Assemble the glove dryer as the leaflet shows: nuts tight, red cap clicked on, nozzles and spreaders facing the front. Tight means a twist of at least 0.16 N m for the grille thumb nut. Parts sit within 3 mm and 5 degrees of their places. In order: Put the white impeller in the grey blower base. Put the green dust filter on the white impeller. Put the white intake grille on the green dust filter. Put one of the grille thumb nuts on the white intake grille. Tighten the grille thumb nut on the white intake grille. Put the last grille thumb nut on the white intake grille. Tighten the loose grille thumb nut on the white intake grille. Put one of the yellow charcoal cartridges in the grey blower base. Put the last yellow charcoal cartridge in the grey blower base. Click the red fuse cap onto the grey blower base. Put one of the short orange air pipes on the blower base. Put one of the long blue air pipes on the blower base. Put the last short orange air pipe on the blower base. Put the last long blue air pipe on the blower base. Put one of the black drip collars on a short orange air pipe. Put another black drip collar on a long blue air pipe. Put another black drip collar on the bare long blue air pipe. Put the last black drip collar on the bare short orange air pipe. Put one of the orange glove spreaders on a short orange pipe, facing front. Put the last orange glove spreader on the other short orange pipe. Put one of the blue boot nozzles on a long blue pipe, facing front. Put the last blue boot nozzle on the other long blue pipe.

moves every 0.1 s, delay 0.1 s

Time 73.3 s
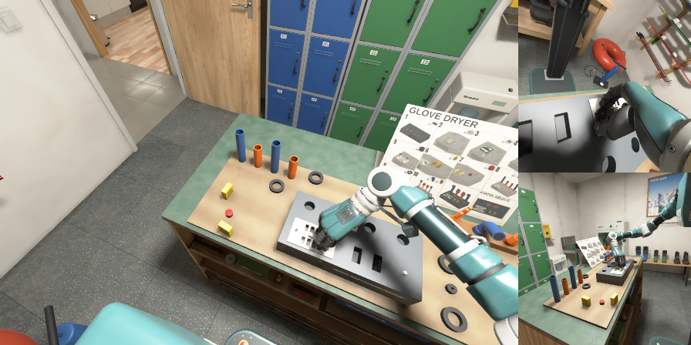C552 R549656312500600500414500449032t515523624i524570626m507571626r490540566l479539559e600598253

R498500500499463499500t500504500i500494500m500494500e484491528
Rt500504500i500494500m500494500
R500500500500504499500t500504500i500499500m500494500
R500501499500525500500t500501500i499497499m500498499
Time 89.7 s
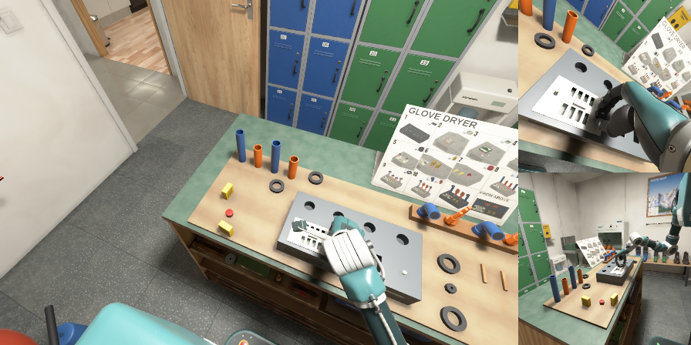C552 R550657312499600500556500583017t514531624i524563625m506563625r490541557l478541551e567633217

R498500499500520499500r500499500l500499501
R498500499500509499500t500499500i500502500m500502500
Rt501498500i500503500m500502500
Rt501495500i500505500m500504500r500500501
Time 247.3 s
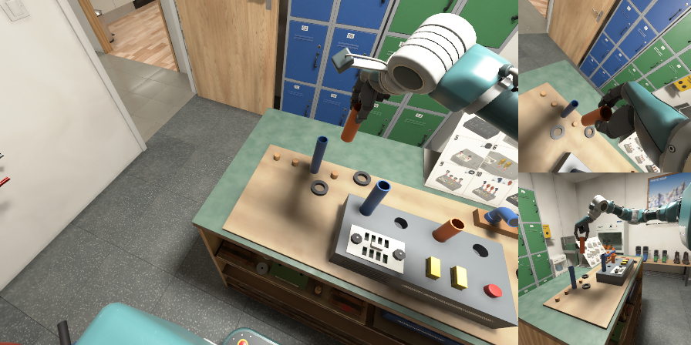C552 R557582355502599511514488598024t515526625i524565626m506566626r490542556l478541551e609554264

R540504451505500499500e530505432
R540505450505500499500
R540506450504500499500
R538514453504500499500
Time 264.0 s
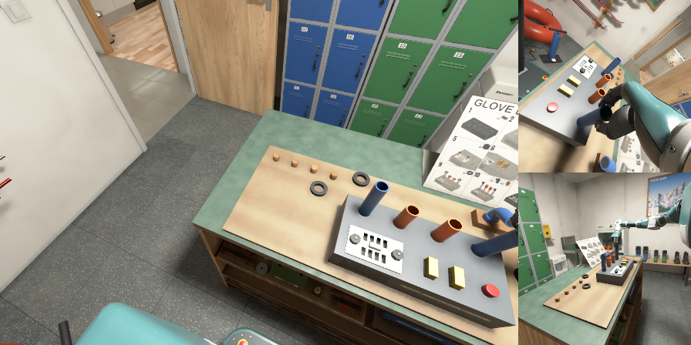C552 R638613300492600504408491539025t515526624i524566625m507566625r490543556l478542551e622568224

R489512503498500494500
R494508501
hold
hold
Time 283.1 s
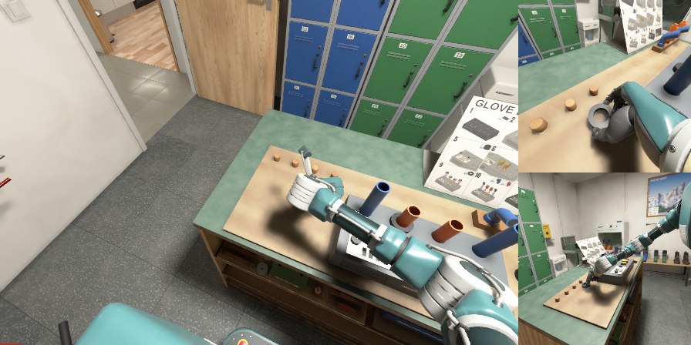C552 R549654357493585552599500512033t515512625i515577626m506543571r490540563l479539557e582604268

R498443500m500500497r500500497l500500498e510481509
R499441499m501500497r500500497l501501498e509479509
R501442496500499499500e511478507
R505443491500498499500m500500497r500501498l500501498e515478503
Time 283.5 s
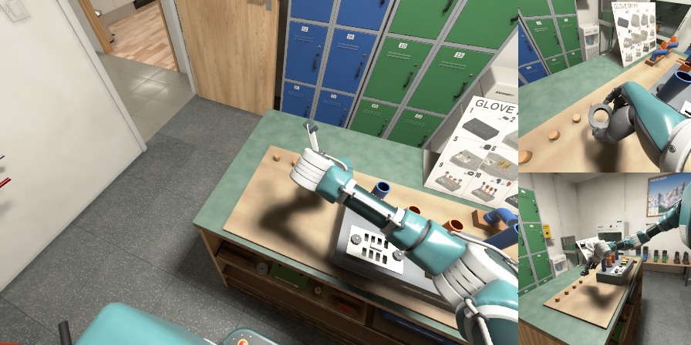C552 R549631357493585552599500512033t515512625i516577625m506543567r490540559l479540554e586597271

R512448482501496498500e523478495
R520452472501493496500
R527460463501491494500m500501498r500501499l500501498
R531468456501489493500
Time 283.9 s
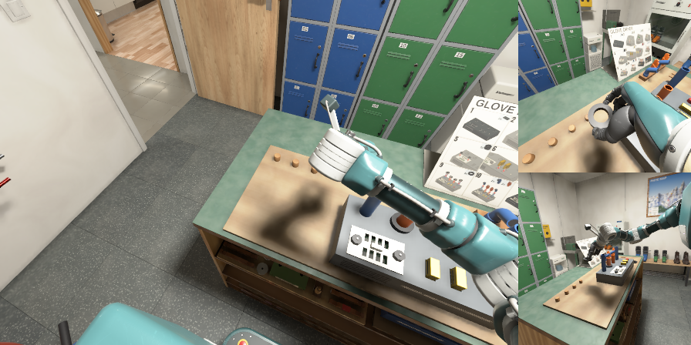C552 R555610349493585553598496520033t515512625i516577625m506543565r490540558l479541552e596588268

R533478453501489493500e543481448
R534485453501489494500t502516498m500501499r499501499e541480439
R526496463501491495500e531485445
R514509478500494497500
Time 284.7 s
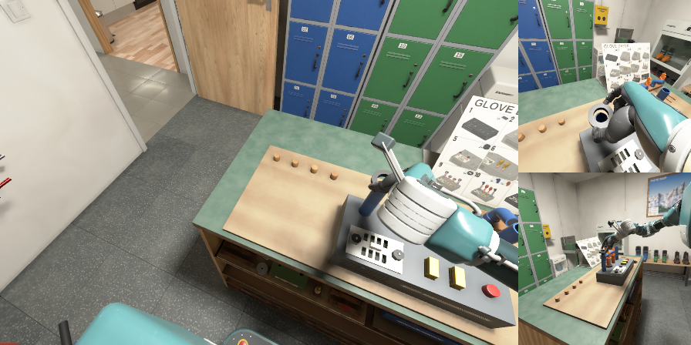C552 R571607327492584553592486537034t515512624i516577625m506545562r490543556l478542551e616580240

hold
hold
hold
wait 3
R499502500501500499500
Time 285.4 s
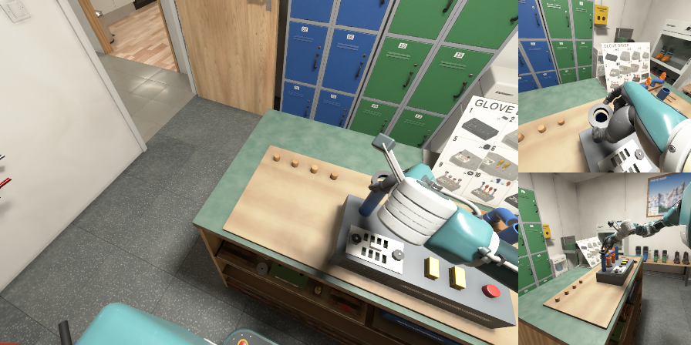C552 R572607327492584553592486537034t515512624i516577625m506545562r490543556l478542551e616581239

R499504500
R499506500501500499500
R499505499
R499505499
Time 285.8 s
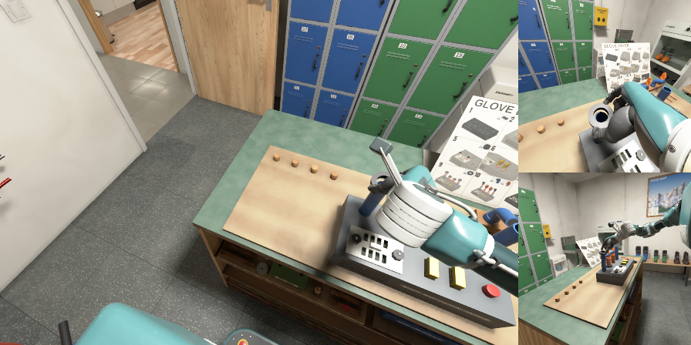C552 R572609328493584554592484537034t515512624i516577625m506545562r490543556l478542551e616581239

R499504499
R500503500
R501502501
R501503501500500503500
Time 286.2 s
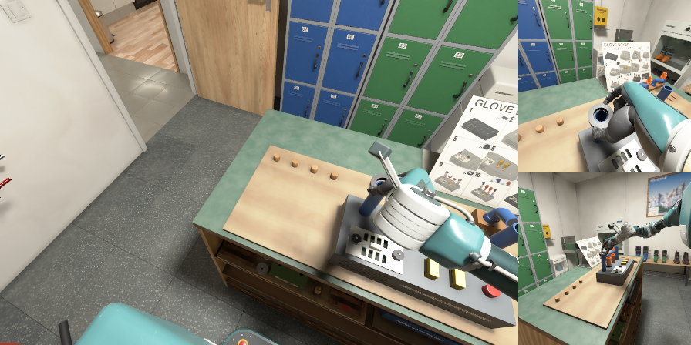C552 R572610328493584554592484537034t515512624i516577625m506545562r490543556l478542551e616582238

R501504500499500504500
R500502499499500503500
hold
hold
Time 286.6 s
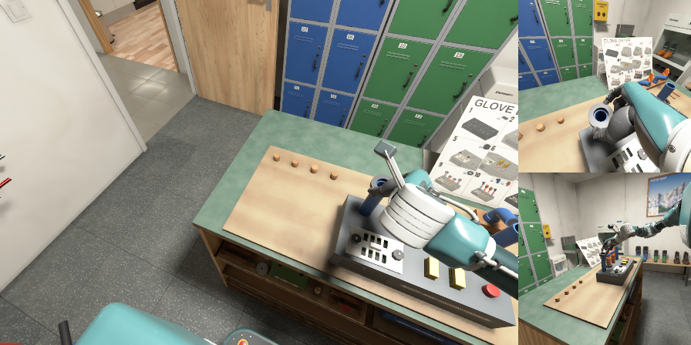C552 R573612328489584553592488537034t515512624i516577625m506545562r490543556l478542551e616582237

R498500500500500501500
R499503500499500503500
R500506500497500506500
R500508500497500507500
R500510500497500506500
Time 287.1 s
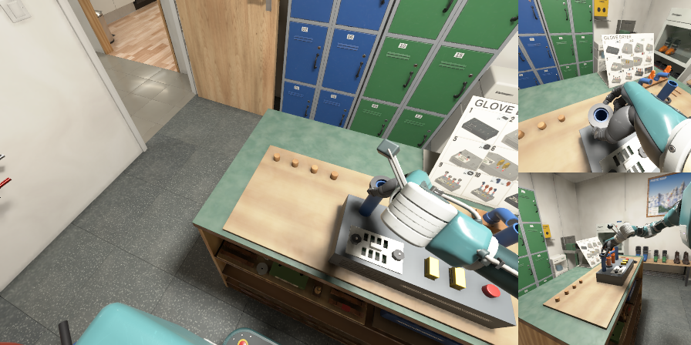C552 R573613328486584552592493537034t515512624i516577625m506545562r490543556l478542551e616582236

R499515499499500504500
R499520499
R498525499500500500500e499506495
R499526500
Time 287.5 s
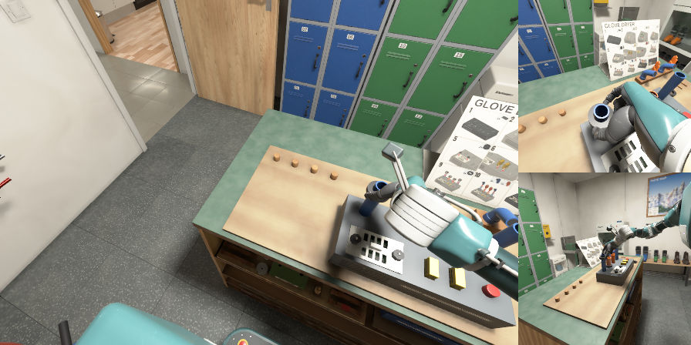C552 R573619328480584550593500537034t515512624i516577625m506545562r490543556l478542551e616584234

R499527500
R499527499
R499526499
R499526499
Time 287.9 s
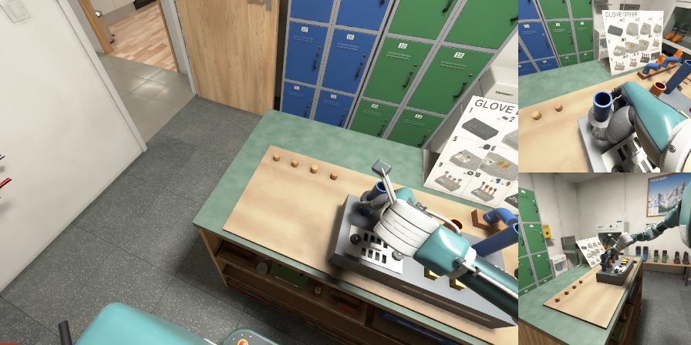C552 R573630328481585550593499537034t515512624i516577625m506545562r490543556l478542551e615588233

R499524499
R499520499e498504499
R498511499e499501500
hold
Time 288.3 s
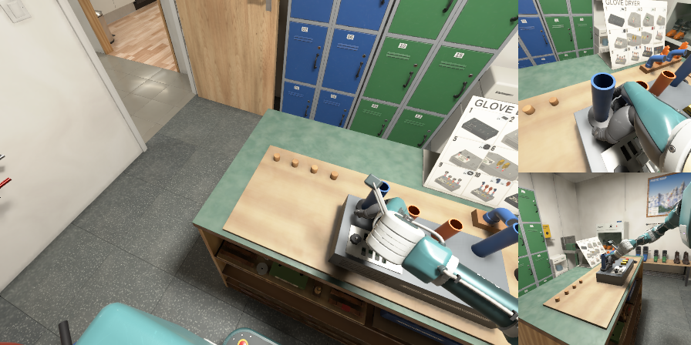C552 R573639328481585550593499537034t515512624i516577625m506545562r490543556l478542551e613591232

hold
R499499500
hold
Rt501508499i500492499
Rt500501500i500499500
R499498499t500499500i500501500
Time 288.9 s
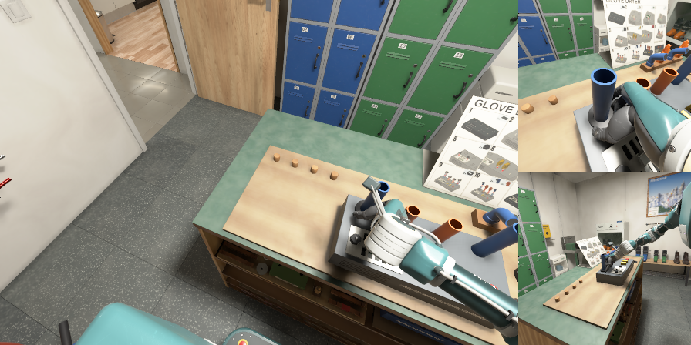C552 R573641328481585550593499537034t515512624i515577625m506545562r490543556l478542551e613591232

Rt500499500i500502500
R499498500t500498500i500502500
R498498500t500497500i500502500
R498492500t500494500i500508500m500499504r500500503l500499503
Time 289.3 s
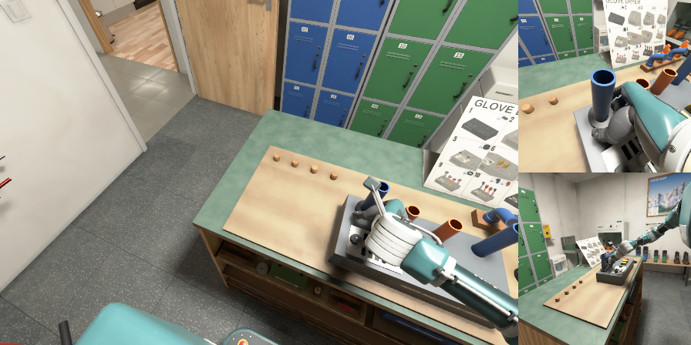C552 R573641328481585550593499537037t515510624i515580625m506545562r490543556l478542551e613591232

R498483499t500496500m500498507r500499504
R499472499t500498500m500499508r500498507l501498506
R498464499m500500507l500499503
R498459499m500500505r500500504e507483504
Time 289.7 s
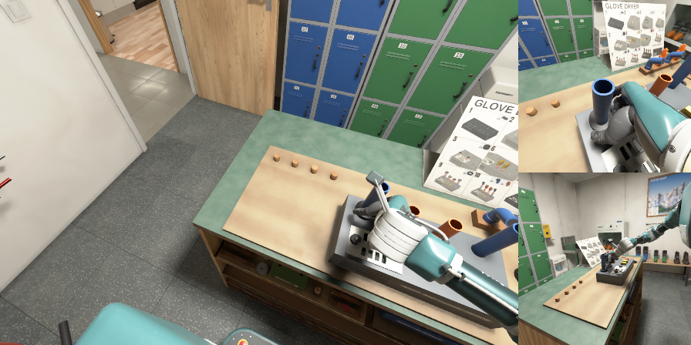C552 R573636328481585550593499537045t515505624i515587625m506544568r490542559l478541553e614589232

R499458500r500500502l500500502e507482505
R499458500r500500502e506482506
R498458499
R498462499r500500502l500500502
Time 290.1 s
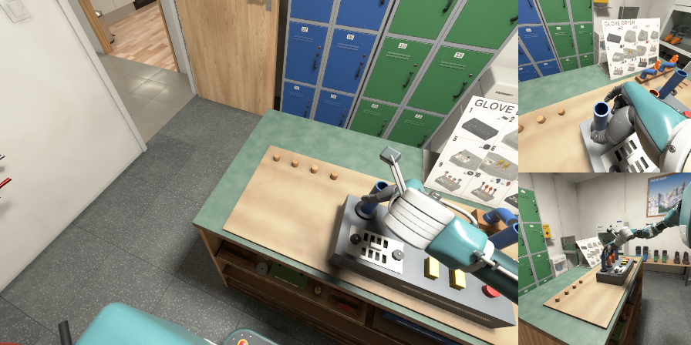C552 R573618328481585550593499537045t515505624i515588625m506543574r490541564l478540557e616583234

R498471500
R498482500
R498491500l501500501
hold
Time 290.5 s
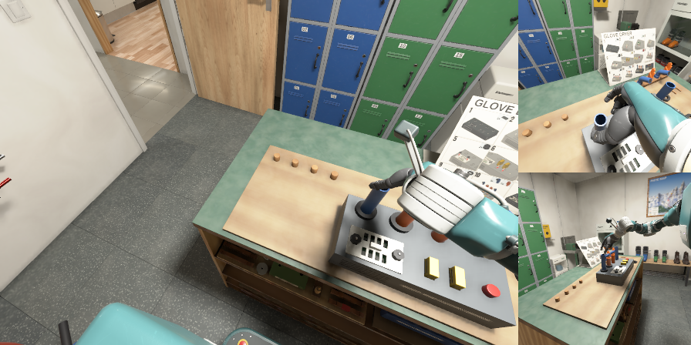C552 R573606328481585550593499537045t515505624i515588625m506543574r490541566l478540559e617579237

hold
hold
B500499500
B500495500
B500489500
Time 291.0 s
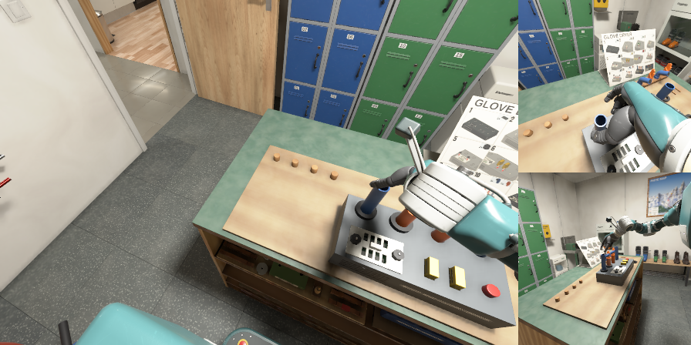C552 R573605328481585550593499537045t515505624i515588625m506543574r490541566l479540560e617578237

B500482500
B500475499
B500469499
B500464499
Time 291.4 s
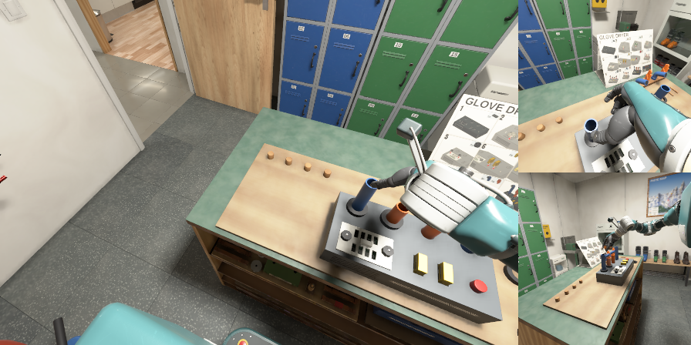C552 R574605328481585550593499537045t515505624i515588625m506543574r490541566l479540560e617578237

B500460500
B500456500
B500453500
B499450499
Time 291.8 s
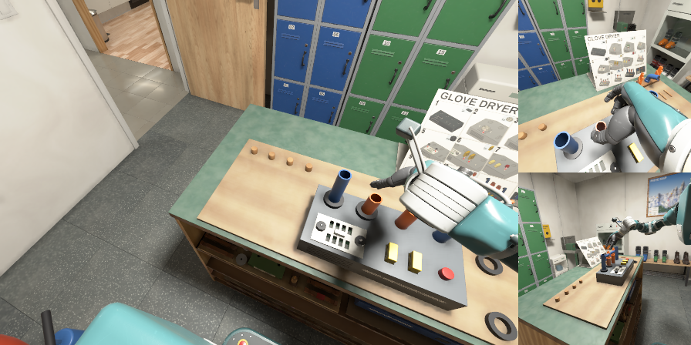C552 R573605328481585550593499537045t515505624i515588625m506543574r490541566l479540560e615578237

B499447499
B500445499
B500444500
B500445499
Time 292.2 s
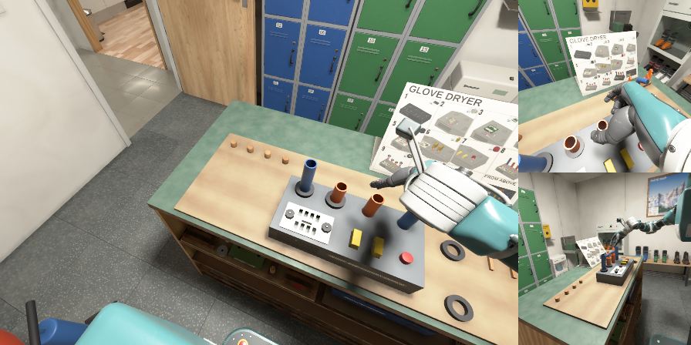C552 R573605328481585550593499537045t515505624i515588625m506543574r490541566l479540560e618578237

B500445499
B500446499
B500448500
B500451500
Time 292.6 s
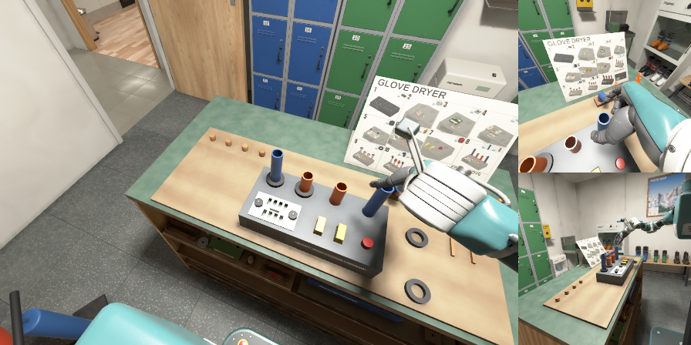C552 R573605328481585550593499537045t515505624i515588625m506543574r490541566l479540560e615578238

B500454499
B500458499
B500463499
B500468500
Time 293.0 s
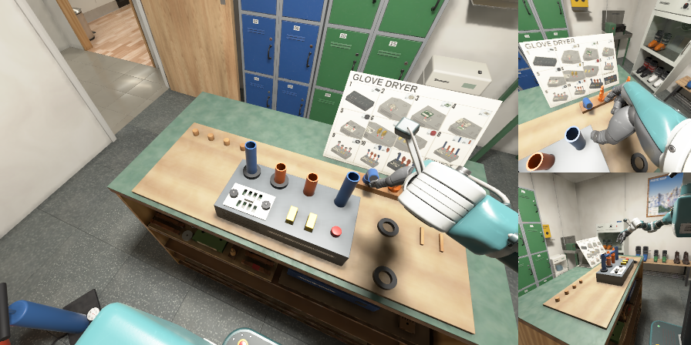C552 R573605328481585550593499537045t515505624i515588625m506543574r490541566l479540560e617579237

B500473500
B500478500
B500485500
B500491500
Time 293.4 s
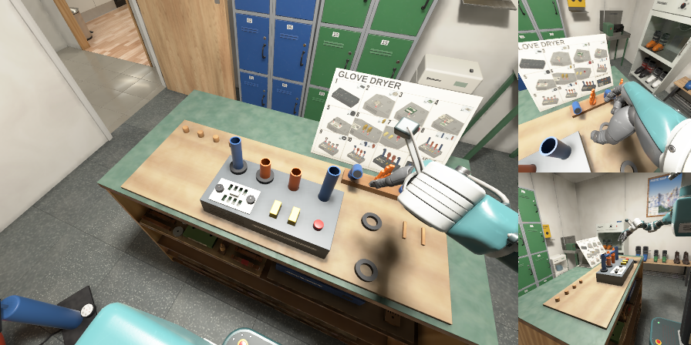C552 R573605328481585550593499537045t515505624i515588625m506543574r490541566l479540560e616579238

hold
hold
hold
hold
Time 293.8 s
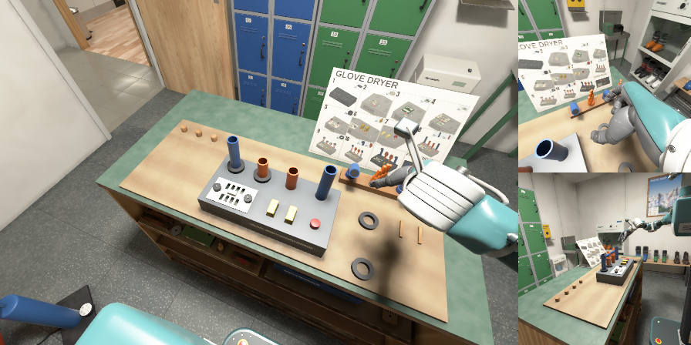C552 R573605328481585550593499537045t515505624i515588625m506543574r490541566l479540560e617579237

hold
R499506493500494500500
R497514486500488500500
R497523477500481500500
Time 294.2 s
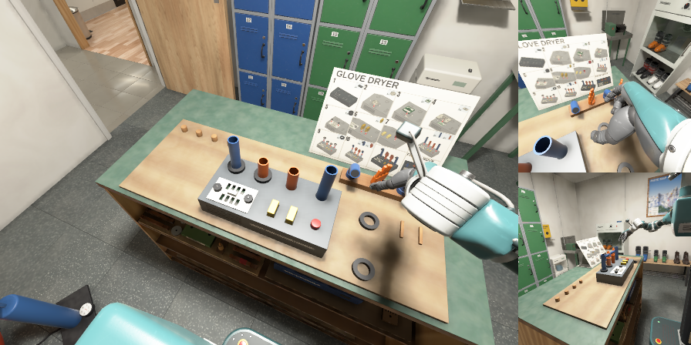C552 R573607326478585548591499542045t515505624i515588625m506543574r490541566l479540560e618578235

R496528472500475500500
R495532469500472500500
R494533468500471500500
R495533468500470500500
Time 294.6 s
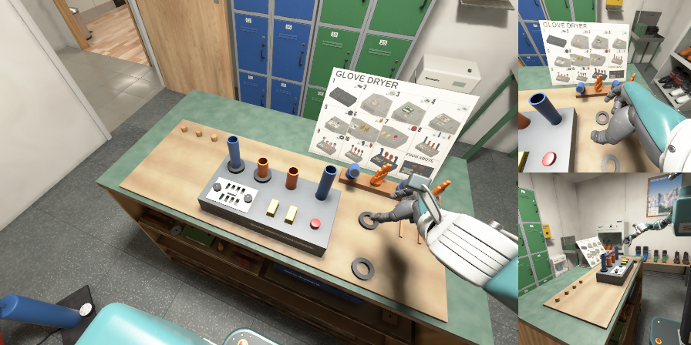C552 R572617317465585540575499566045t515505624i515588625m506543574r490541566l479540560e621575215

R495534468499470501500
R495535468499470501500
R495536470500471501500
R496539474501475500500
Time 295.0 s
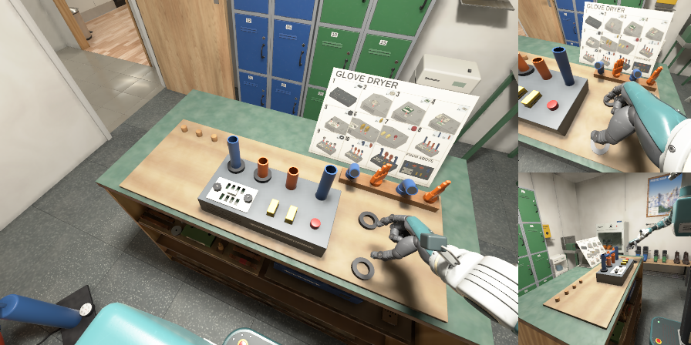C552 R569631304452585522542501591045t515505624i515588625m506543574r490541566l479540560e621568200

R497542480501480500500
R497537488500488500500e501505509
R498526495e501504510
R498514498e500504506
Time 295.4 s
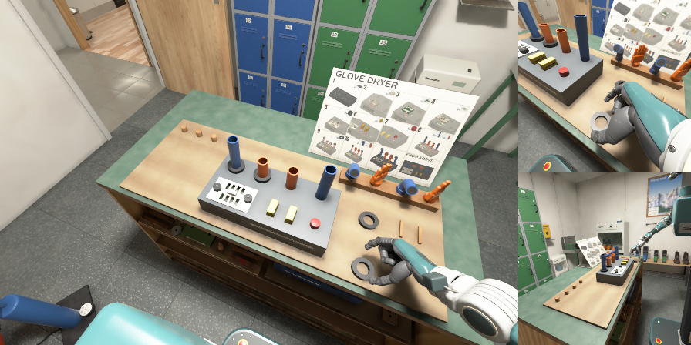C552 R568647295447585508514500599045t515505624i515588625m506543574r490541566l479540560e621568200

R498507499
hold
hold
R498500499
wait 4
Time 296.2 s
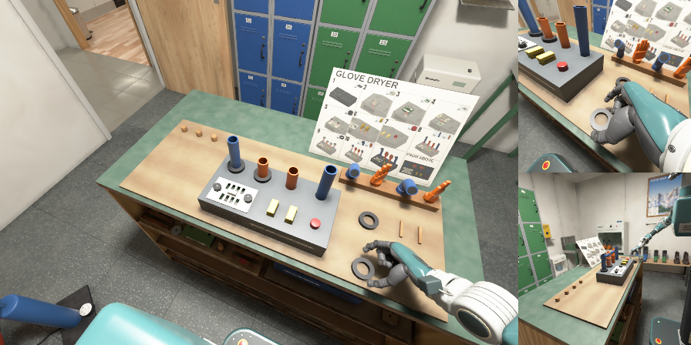C552 R568651294447585507514500599045t515505624i515588625m506543574r490541566l479540560e621569201

hold
R497500500
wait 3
R498509500
R498517501
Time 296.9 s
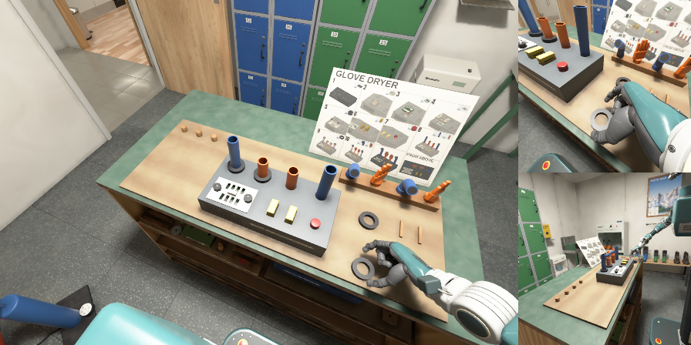C552 R568651295447585507514500599045t515505624i515588625m506543574r490541566l479540560e621569202

R498520501
R498516501t500502500i500497500
R498510500t500504500i500495500
R498505500t500504500i500495500
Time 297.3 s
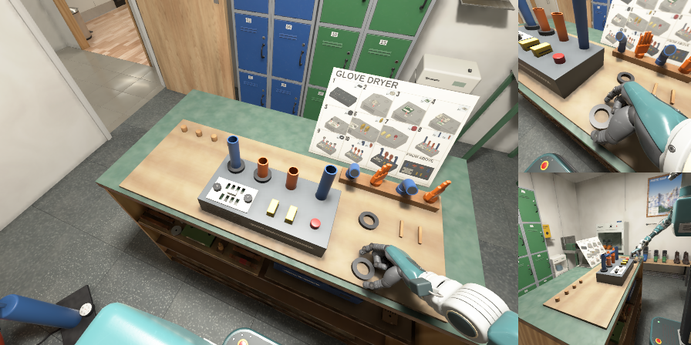C552 R568657295447585507514500599045t515505624i515588625m506543574r490541566l479540560e620573204

Rt500504500i500495500
R498502500i500495500
hold
Rt499505500i500495500
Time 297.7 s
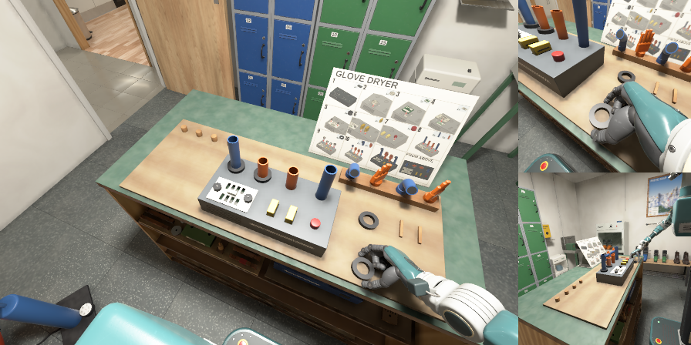C552 R568659295447585507514500599041t516507624i515583625m506543574r490541566l479540560e620574205

Ri500495500
Rt499505500
Ri500495500
R498496498t499505500
R498485498t499505500i500495500
R498470500t500505500i500495500
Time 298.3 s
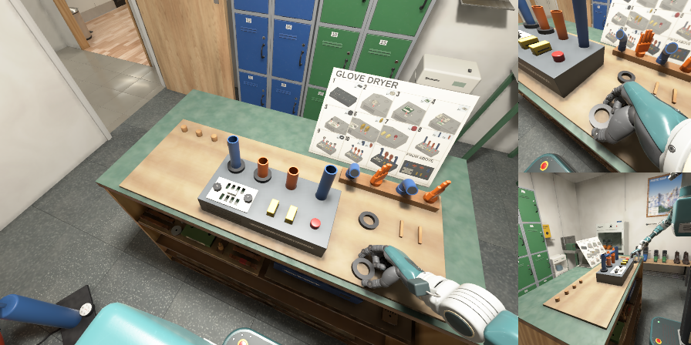C552 R568658295447585507514500599035t515511624i515578626m506543574r490541566l479540560e620574204

R497457501500499500500r500500499l500500499
R495450505501498500500t501510499i501490498m500500497r500500497l500500498
R492449510501496500500t501515498i502486497l500500497
R488451517502494500500m500500497r500500497
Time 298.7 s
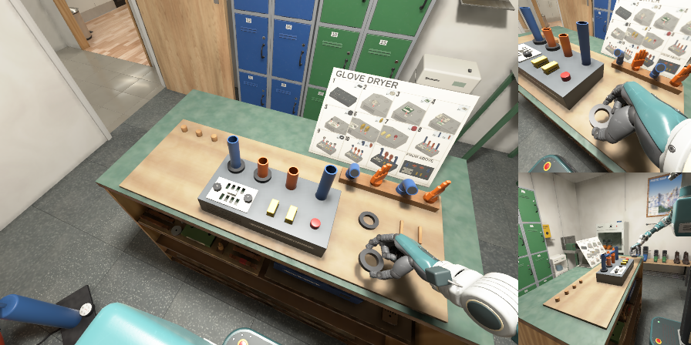C552 R568643296448585507513499599033t515512624i515577626m506543573r490541565l479540559e621566201

R485452524502492501500t500516498i501485497m500500497r500500497l501500498
R482456531503490501500m500500497r500500497l501501498e504496526
R480460538504488501500i501485498m500500497r500500497l501501498
R478465543504486501500
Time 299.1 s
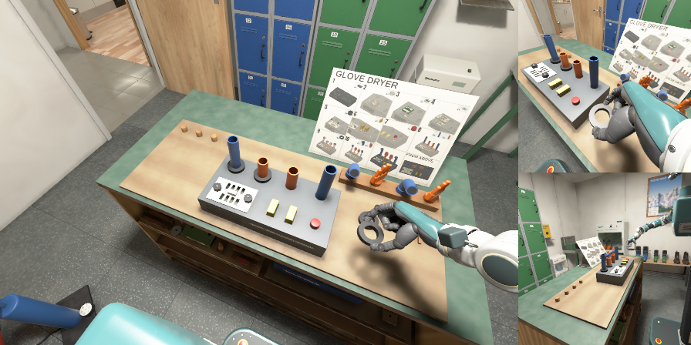C552 R562622307446584504500496600032t515513624i515576625m506544568r490541561l479540555e622563206

R476468546504485501500m500500497r500500497l500500498
R476470547505485501500
R476470547506485500500
R477474545505486500500m500501498r500501498l500501498
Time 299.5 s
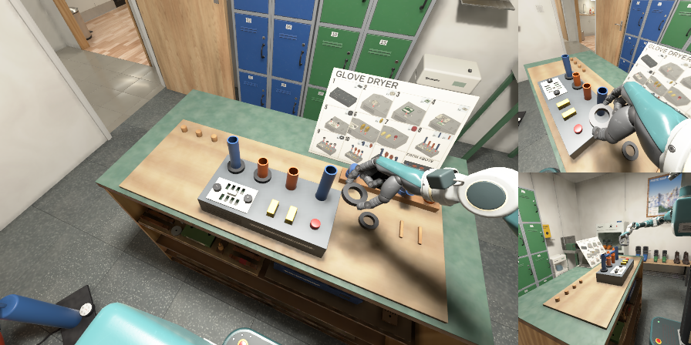C552 R553610325445584497480490597032t515513624i515576625m506544565r490541558l479540553e622565226

R478479543505486501500
R482491534504489501500
R489504518m500501499r499501499
R496511505e497504506
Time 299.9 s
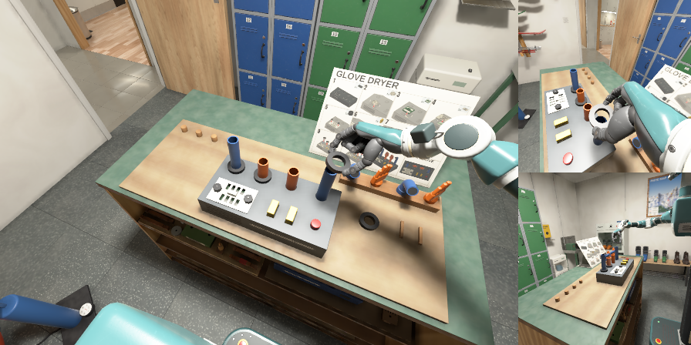C552 R546603340445583492464484592032t515513624i515576625m506545564r490541557l479541552e617569246

R499509499
R499503500
R498502500
R498501500
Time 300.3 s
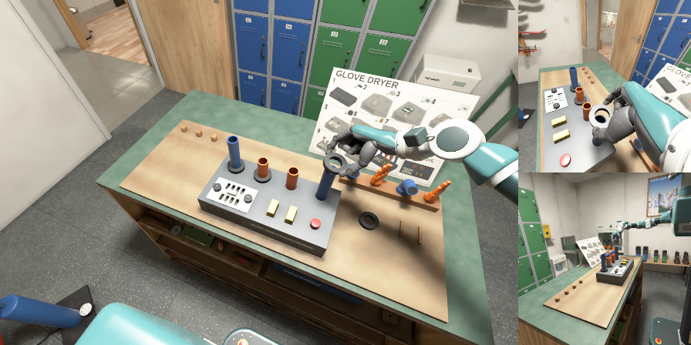C552 R545606342445583493463484591033t515513624i515576625m506545563r490542556l478541551e616569248

hold
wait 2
R498500499500499500500
R498501499500499499500
R497505498500500497500
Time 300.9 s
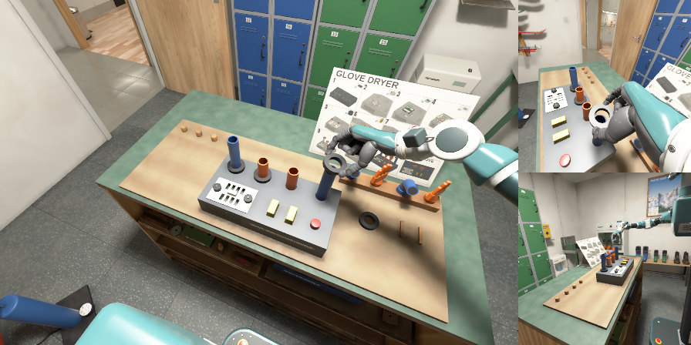C552 R545606341445583493463484591033t515513624i515576625m506545563r490542556l478541551e616570248

R497509497501501495500
R497508497
hold
R499501499500500499500
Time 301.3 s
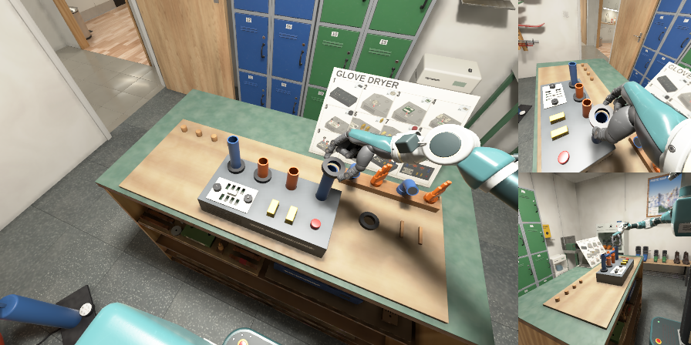C552 R545609341449586494462485591033t515513624i515576625m506545563r490542556l478541551e616569248

hold
hold
R498500499
R498502499
R498503500
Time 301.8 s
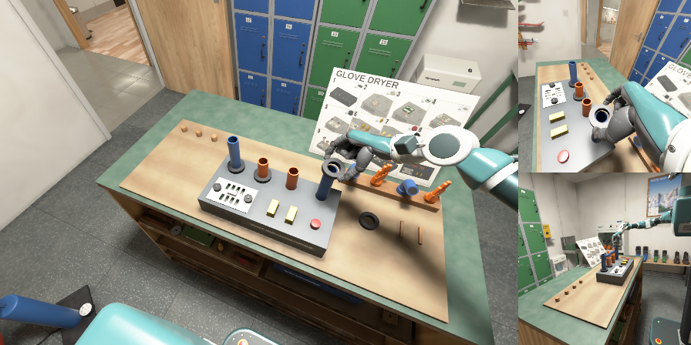C552 R545610341450586494462485591033t515513624i515576625m506545563r490542556l478541551e616569248

R498503502
R497503503499500500500
R497504502497500499500
R498504500496500498500
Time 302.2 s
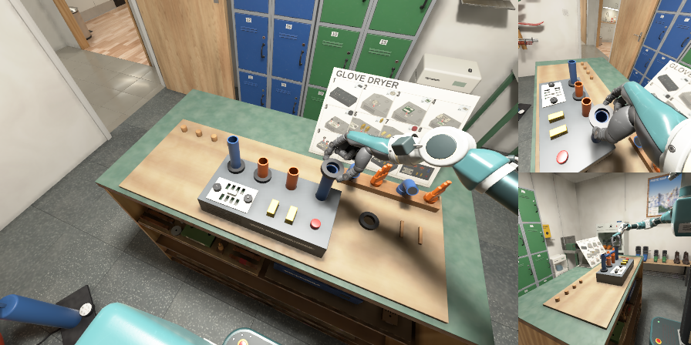C552 R545611342450586493462485591033t515513624i515576625m506545563r490542556l478541551e615570249

hold
R499500499499500499500
hold
hold
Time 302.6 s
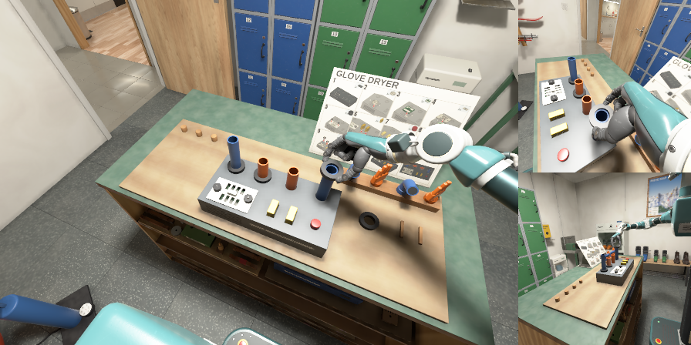C552 R545612341451587490462489592033t515513624i515576625m506545563r490542556l478541551e615569250

R498502500497500499500
R498505501494500498500
R497508501492500497500
R497511501493500497500
